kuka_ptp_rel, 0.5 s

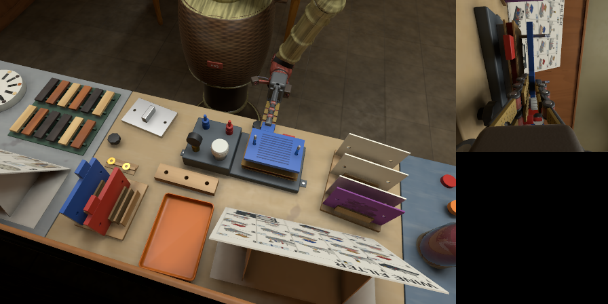R joints -60 46 52 100 62 -99 -74, 456 244 88, 100 -3 0, 0 0 100, 11. Torso joints 284. Base. Camera 983 227 785, -49 -10 -87, -23 97 2

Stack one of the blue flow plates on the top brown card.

PTP_REL {A1 -0.02, A2 1.22, A3 0.13, A4 -1.18, A5 0.14, A6 0.27, A7 0.33}
GRIP(0.0)
